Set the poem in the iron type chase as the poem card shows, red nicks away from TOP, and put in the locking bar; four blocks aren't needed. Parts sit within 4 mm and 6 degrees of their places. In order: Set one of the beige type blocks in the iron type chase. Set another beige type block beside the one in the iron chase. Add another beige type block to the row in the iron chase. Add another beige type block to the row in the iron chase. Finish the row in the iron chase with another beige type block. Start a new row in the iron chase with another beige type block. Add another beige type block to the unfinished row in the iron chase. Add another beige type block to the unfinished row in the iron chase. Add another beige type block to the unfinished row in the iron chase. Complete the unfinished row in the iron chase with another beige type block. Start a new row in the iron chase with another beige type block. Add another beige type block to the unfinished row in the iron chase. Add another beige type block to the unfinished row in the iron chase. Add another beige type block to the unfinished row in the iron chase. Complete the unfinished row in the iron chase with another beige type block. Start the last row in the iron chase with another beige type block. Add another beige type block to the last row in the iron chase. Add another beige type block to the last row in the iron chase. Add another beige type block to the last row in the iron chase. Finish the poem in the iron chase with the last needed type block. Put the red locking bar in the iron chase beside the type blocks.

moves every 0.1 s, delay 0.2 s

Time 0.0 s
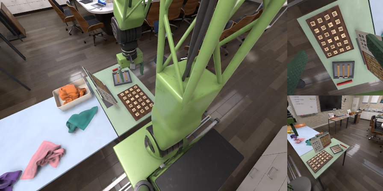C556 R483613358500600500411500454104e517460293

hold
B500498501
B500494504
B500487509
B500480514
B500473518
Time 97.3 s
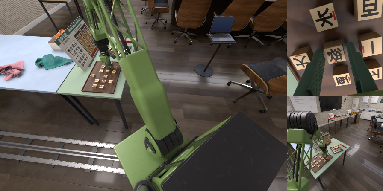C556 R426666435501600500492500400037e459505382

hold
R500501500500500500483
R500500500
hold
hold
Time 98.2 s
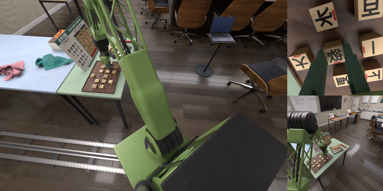C556 R426664435501600500492500400027e460504381

R504476513500492500500
R507484524500488500500
R509491534500484500500
R510496540500482500500
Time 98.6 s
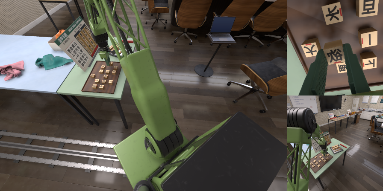C556 R427655439500600500501500400027e464500379

R511497543500482500500
R511498544501483500500
R512499544501483500500
R511499543500482500500
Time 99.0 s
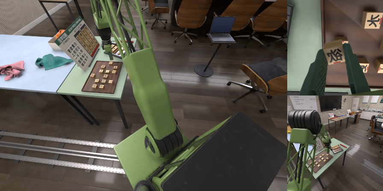C556 R433653458500600500529500404027e468505388

R511500545500482500500
R511500544501482500500
R512500544501482500500
R512501543500482500500
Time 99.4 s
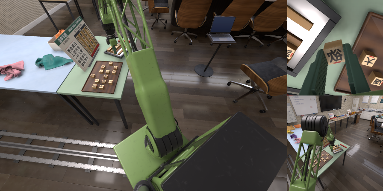C556 R437653477500600500554500416027e472513398

R511503544500483500500
R511503544501483501500
R511503544501482501500
R512504541501482500500
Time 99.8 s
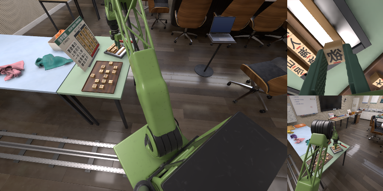C556 R442653496500600500574500432027e475522408

R510506537501483500500
R507507528501486500500
R505509519500490500500
R501506509500495500500
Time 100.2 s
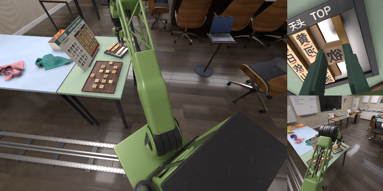C556 R447655510500600500587500451027e478532417

hold
hold
R500499500
R500501500
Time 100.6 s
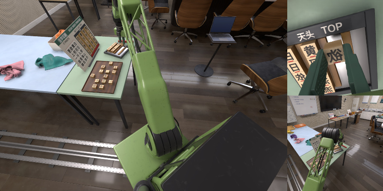C556 R447657513500600500590500456027e478534419

R500504500
R500508500500499500500
R500511500
R500512500
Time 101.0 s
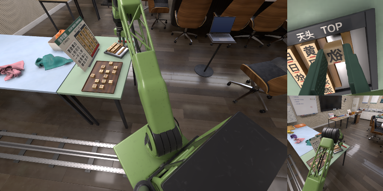C556 R447659513500600500590500457027e478535419

R500511501
R500509501
R500507500
R500506500
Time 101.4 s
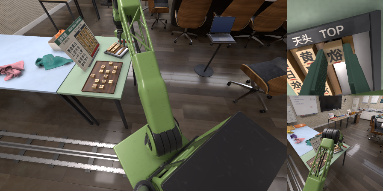C556 R447663514500600500590500457027e477538421

R501504501
R501501502
hold
hold
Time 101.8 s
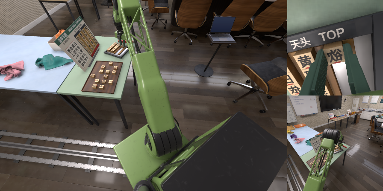C556 R447665514500600500590500457027e477539422

R500500500501500500510
hold
hold
hold
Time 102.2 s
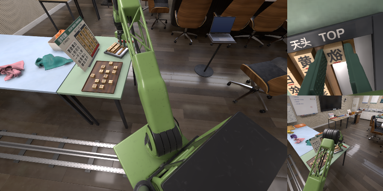C556 R447665514500600501590501457037e477538421

R500499500
R500489500
R500479499500501500500
R499474494500504500500
R498478487500507500500
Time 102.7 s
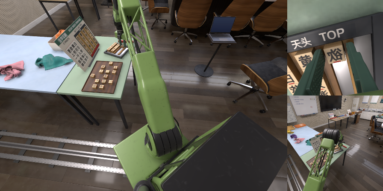C556 R448662514500600501590501457037e478536420

R495485474500510500500
R493492464499512500500
R491496455499512500500
R491497451500513500500
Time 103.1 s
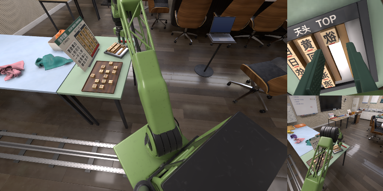C556 R446654506500600501585501447037e477526412

R490496449500513500500
R490497449499512500500
R491498449499512500500
R490498449500513500500
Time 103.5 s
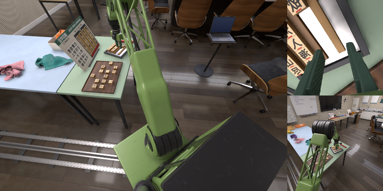C556 R441653483500600501572501430037e474514400

R490499449500513500500
R490500449499513500500
R490499449499512500500
R490499450499512500500
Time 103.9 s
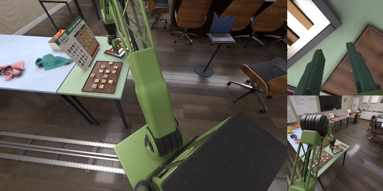C556 R438652463500600501559501419037e471505388

R491500450499513500500
R491501449499513500500
R490501449499512500500
R490501449499512500500
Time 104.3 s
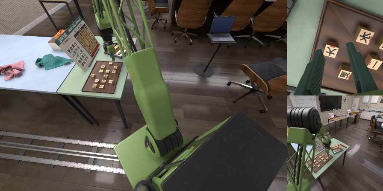C556 R433652442500600501543501409037e468497377

R490501449500513500500
R490501449500513500500
R490502449499512500500
R491503449499512500500
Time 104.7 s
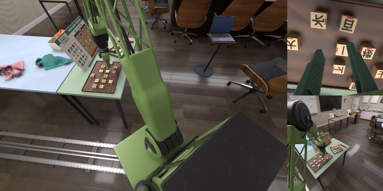C556 R428653417500600501522501403037e464492366

R491503449499513500500
R490503450499513500500
R491504454499512500500
R492505459500512500500
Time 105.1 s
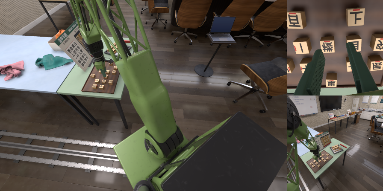C556 R424654396500600501504501400037e459488355

R494506470500511500500
R496506480499509500500
R498505491499505500500
hold
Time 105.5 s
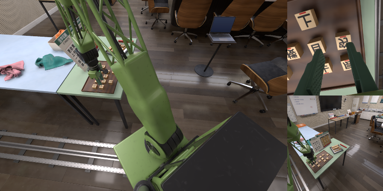C556 R422657382500600501488501401037e454487349

hold
hold
R500509499
R500517499
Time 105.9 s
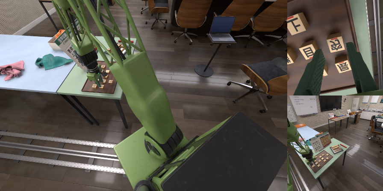C556 R421657381500600500486500401037e454488349

R500519499
R500514499
R500510500
R500508501
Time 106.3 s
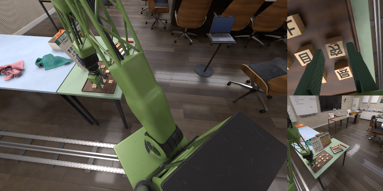C556 R421664381500600500487500401037e449492353

hold
hold
hold
R500500500500500500483
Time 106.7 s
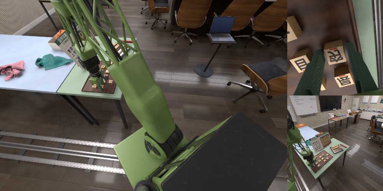C556 R421666381500600500487500401037e448493355

hold
hold
hold
hold
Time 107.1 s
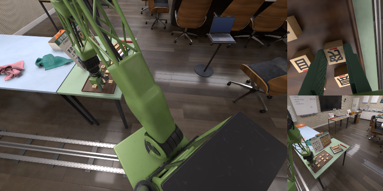C556 R421666381500600500487500401027e448493355

hold
R500494500
R500483500500500500504
R501476504500503500500
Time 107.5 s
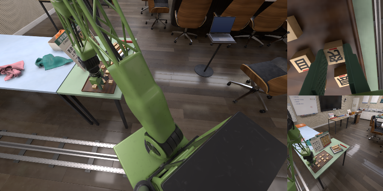C556 R421665381500600500487500401027e449493354

R502475511500508500500
R504481524500514500500
R506488537500520500500
R509495551499524500500
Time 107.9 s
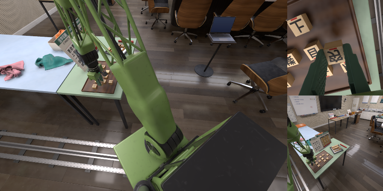C556 R422655386500600500476500403027e456487351

R510496559500526500500
R511497564501526500500
R511498565501525500500
R512498565500525500500
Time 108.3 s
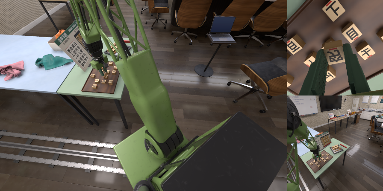C556 R427653413500600499438500421027e462491363

R512499565500525500500
R512499565501525500500
R511500565501525499500
R511500565501525499500
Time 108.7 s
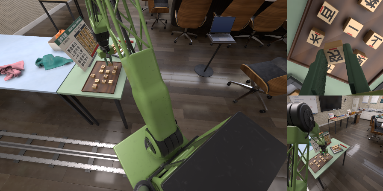C556 R432652438500600499416499445027e467498377

R511502565501525500500
R512502565501525500500
R511502565501525500500
R511503565501525500500
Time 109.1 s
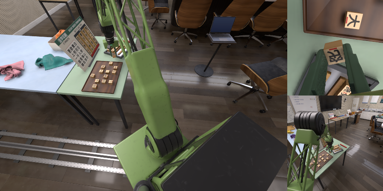C556 R437653469500600499401500484027e471508392

R511503565501526500500
R510504562501526500500
R509505555501525500500
R507506544501522500500
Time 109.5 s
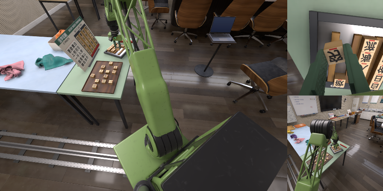C556 R442654496500600499403500522027e474521407

R505508530501517500500
R502508516501511500500
R501504506
hold
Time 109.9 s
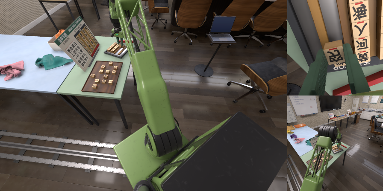C556 R444657507500600500410500543027e476530415

R500499500
hold
R500502500
R500506501
